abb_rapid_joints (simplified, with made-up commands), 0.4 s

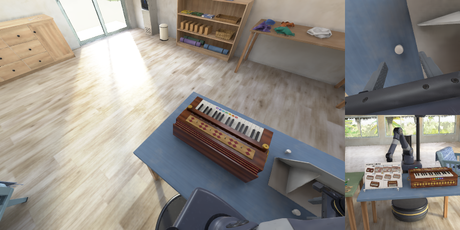R joints 40 43 97 0 40 50, 382 -267 99, 0 1 -100, 100 0 0, 66. Torso joints 495. Base. Camera 1 198 775, 50 38 -78, 61 -79 0
MoveAbsJ [39.8,42.7,97.2,0.4,40.4,50.0], v10, fine, tool0;
g_MoveTo 66.3;
Set_torso [495.3];
Set_base [0.0,0.0,0.0];

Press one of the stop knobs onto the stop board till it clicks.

MoveAbsJ [40.8,45.7,96.4,0.2,37.7,49.6], v60, fine, tool0;
Set_base [-0.1,0.1,0.0];
